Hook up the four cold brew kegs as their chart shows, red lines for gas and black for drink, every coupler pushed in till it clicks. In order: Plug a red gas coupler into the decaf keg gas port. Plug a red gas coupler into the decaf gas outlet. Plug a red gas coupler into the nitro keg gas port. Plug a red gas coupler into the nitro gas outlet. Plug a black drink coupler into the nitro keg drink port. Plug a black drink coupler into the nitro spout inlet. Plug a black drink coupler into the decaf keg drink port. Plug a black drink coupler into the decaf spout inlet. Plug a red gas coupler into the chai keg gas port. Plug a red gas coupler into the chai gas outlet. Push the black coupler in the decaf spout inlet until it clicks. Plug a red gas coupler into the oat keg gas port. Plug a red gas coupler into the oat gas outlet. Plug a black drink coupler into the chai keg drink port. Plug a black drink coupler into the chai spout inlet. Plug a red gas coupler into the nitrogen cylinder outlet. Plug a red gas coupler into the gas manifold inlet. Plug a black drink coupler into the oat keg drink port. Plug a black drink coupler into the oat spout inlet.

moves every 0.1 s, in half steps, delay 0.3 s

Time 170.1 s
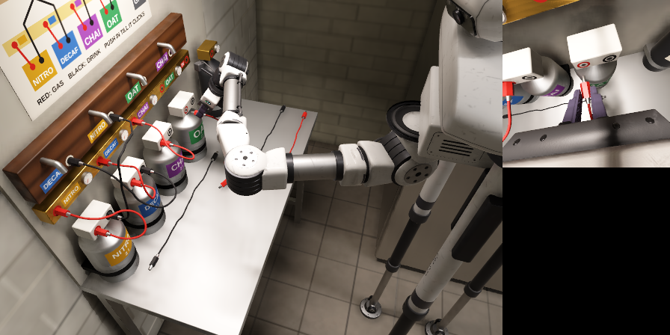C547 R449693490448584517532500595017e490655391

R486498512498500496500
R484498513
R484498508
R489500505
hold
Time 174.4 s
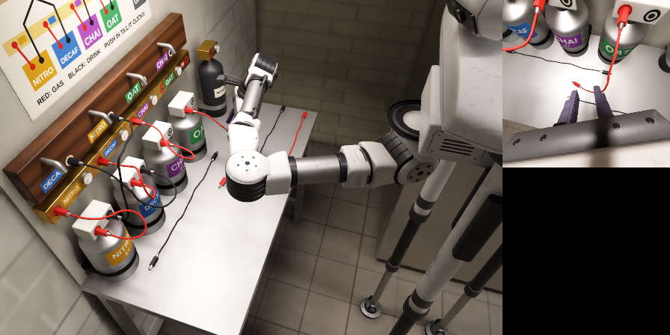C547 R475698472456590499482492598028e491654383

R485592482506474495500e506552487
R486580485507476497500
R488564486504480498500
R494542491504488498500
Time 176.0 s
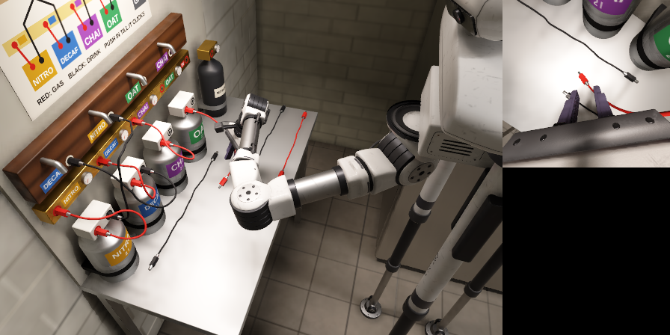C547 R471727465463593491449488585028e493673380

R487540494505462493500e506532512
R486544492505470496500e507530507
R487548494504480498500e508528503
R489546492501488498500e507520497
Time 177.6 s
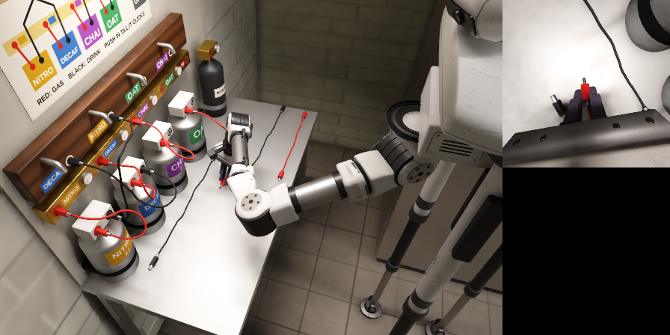C547 R466745462475595483420490559015e496683383

R503474502499504502500
R507444505496510502500
R505418506495516504500e486454502
R505408506493522503500e484442501
R501400506490528503500e482416502
R498396506489534505500e483400500
R495396507490538508500e488398496
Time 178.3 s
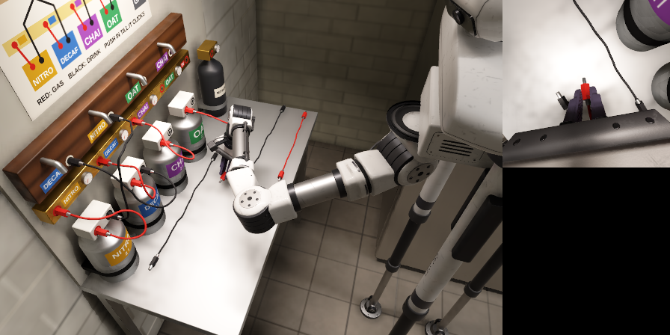C547 R467734462472594483425490565015e494676383

R495398507489538509500
R494398505489538509500e501398496
R494398508489538509500e505404493
R489402512491538509500e507422493
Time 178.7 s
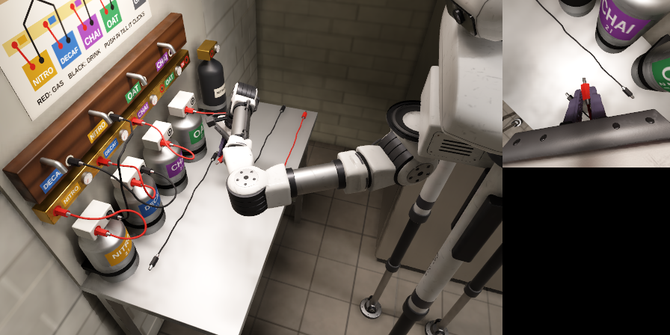C547 R467713464464592485443492582015e491657383

R486410520493536510500e507450497
R474416530494536513500e507452505
R467424540494538513500e505458513
R457434550495538511500e503468520
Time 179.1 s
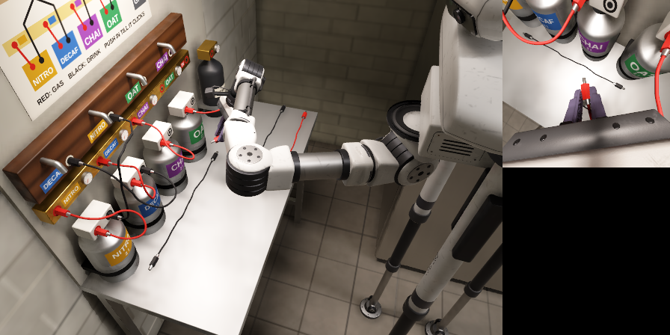C547 R465693466455589489467495594015e492641382

R446444555495538511500e501476523
R436454556496538512500e498492523
R430462554498538513500e495508521
R424472545500536514500e495516511
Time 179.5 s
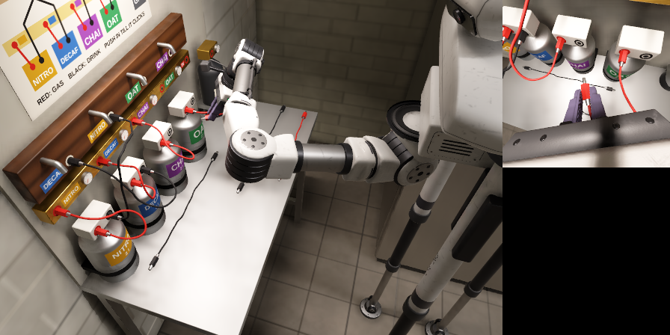C547 R458679474447585499493497600015e493634386

R422482538501534513500e497514505
R429488528499530512500
R443492521501524508500
R468496511501514506500
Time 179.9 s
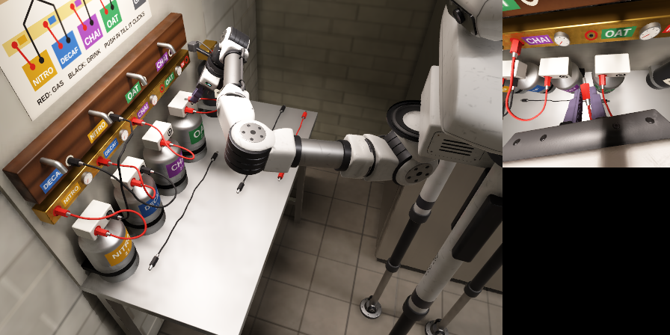C547 R444672484441580512518499598015e492636389

R486500502
hold
R500500500
hold
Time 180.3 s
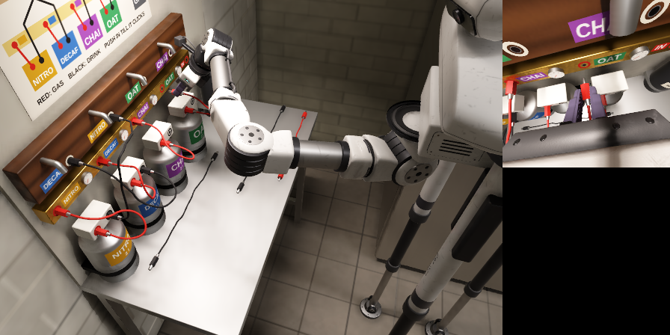C547 R434670488439577520532500595015e492638389

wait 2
R491500509
R483500517499498502500
R477500518
R482500512
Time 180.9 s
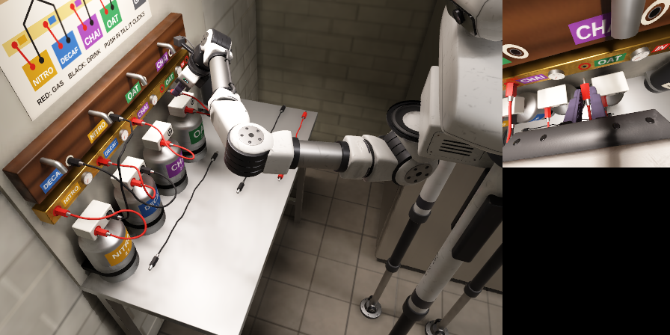C547 R434670488439577520532500595015e492638390

R488500504502500501500
hold
hold
hold
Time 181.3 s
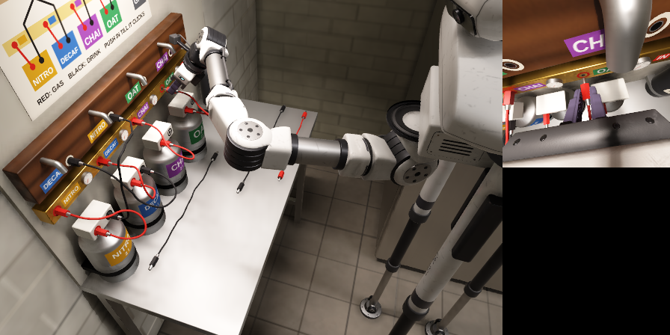C547 R430670491438576520531501595015e491638394

R494498501
R489498505
R483498507
R480500508e500496514
R477500508e500496514
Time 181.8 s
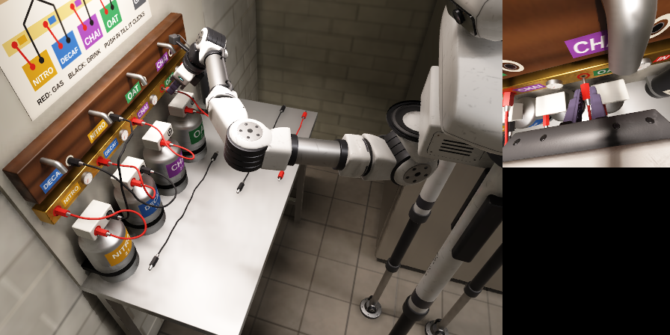C547 R429670491438576520531501595015e491638394

R478500507
R480500508
R481500506
hold
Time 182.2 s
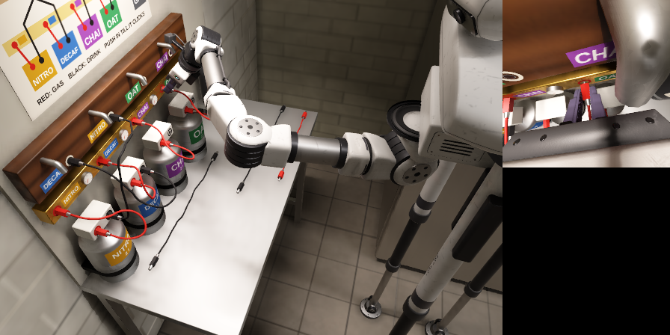C547 R427670492439577519531501595015e491638397

R488500504
R496500502
R503500500
R506500499
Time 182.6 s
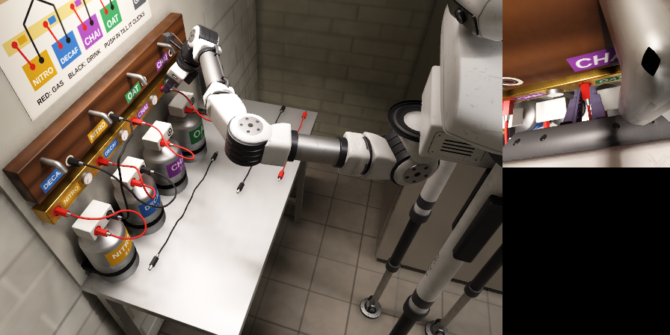C547 R426670492440577519531501595015e491638397

hold
hold
R504498498498500499513
hold
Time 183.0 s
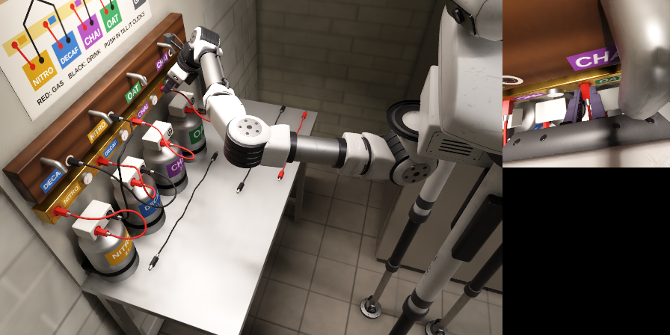C547 R426670492438576520531501595015e491638396

hold
R503498500
R503498500
R515482496501496498500
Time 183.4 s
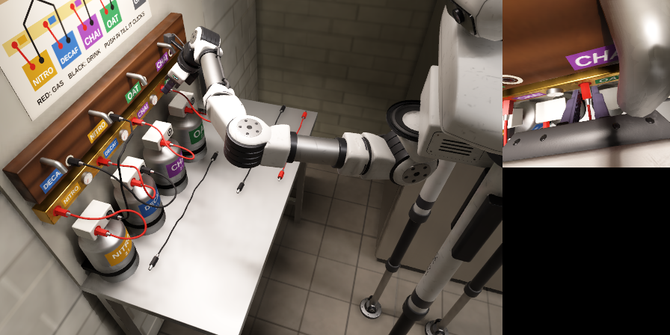C547 R426670492438576520532501595028e491638396

R534462490501490498500
R555454480501484498500e509460491
R570462474498478499500e511458488
R581486464500470497500e509468487
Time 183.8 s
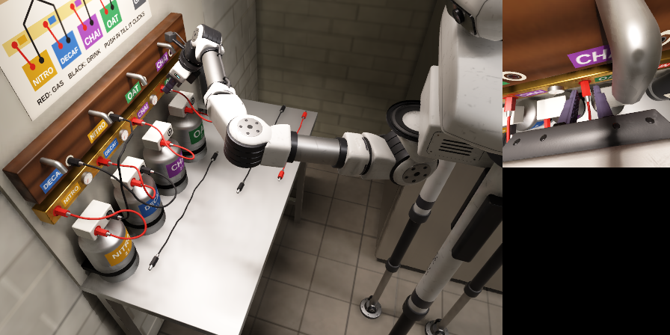C547 R429667491438576518529500596028e492636395

R590508463501464496500e506482492
R595524459501462496500e503490495
R593526458500462497500e502492501
R593528458500462497500e500496503
